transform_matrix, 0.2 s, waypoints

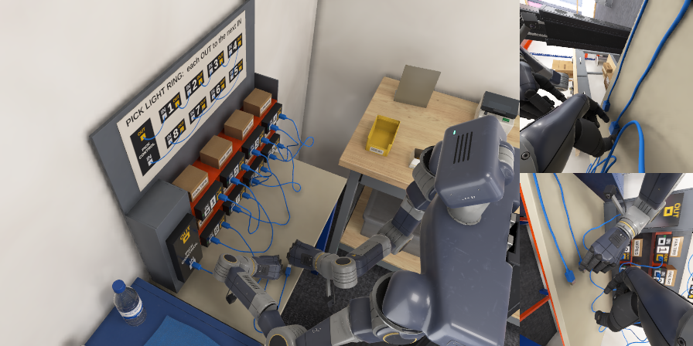R 370 -19 111, 25 -66 -71, 94 35 1, 21, tips 15 21 125, 15 72 125, 7 43 74, -10 40 66, -21 40 60. L 452 25 23, 14 -66 -74, 98 21 0, 15, tips 15 -26 124, 15 -68 125, 7 -44 74, -10 -40 66, -22 -39 60. Base. Camera 194 637 1280, 30 -58 -76, -89 -46 1
right matrix: -0.244 0.937 0.250 0.370 0.666 0.349 -0.660 -0.019 -0.705 0.005 -0.709 0.111; gripper: 0.021; thumb: 0.015 0.021 0.125; index: 0.015 0.072 0.125; middle: 0.007 0.043 0.074; ring: -0.010 0.040 0.066; little: -0.021 0.040 0.060
left matrix: -0.152 0.978 0.139 0.452 0.724 0.206 -0.659 0.025 -0.673 0.001 -0.739 0.023; gripper: 0.015; thumb: 0.015 -0.026 0.124; index: 0.015 -0.068 0.125; middle: 0.007 -0.044 0.074; ring: -0.010 -0.040 0.066; little: -0.022 -0.039 0.060
base: 0.000 0.000 0.000

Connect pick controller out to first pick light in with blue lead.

right matrix: -0.244 0.937 0.250 0.370 0.666 0.349 -0.659 -0.019 -0.705 0.005 -0.709 0.111; gripper: 0.022; index: 0.015 0.071 0.126; middle: 0.007 0.044 0.073; ring: -0.010 0.040 0.065; little: -0.021 0.040 0.059
left matrix: -0.153 0.978 0.139 0.452 0.726 0.207 -0.656 0.025 -0.671 0.001 -0.742 0.012; gripper: 0.006; thumb: 0.015 -0.029 0.123; index: 0.015 -0.065 0.124; middle: 0.006 -0.044 0.074; ring: -0.010 -0.039 0.066; little: -0.021 -0.039 0.060
